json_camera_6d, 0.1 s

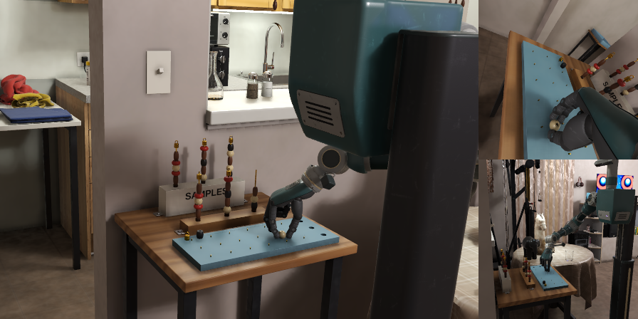R 105 179 1418, -9 96 28, -99 -11 6, 15, tips 15 30 125, 25 58 126, 7 60 126, -10 40 66, -21 39 60. Base. Camera 574, 5 -96 -26
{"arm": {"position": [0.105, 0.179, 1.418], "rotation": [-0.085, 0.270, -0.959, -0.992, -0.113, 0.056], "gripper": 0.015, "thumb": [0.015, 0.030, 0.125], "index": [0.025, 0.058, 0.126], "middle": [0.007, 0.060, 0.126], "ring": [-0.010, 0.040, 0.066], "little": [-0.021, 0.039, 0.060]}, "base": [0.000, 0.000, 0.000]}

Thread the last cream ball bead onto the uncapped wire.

{"arm": {"position": [0.105, 0.180, 1.418], "rotation": [-0.085, 0.270, -0.959, -0.992, -0.115, 0.056], "gripper": 0.000, "thumb": [0.016, 0.038, 0.122], "index": [0.024, 0.055, 0.124], "middle": [0.006, 0.058, 0.124], "ring": [-0.010, 0.040, 0.063], "little": [-0.021, 0.039, 0.058]}, "base": [0.000, 0.000, 0.000]}
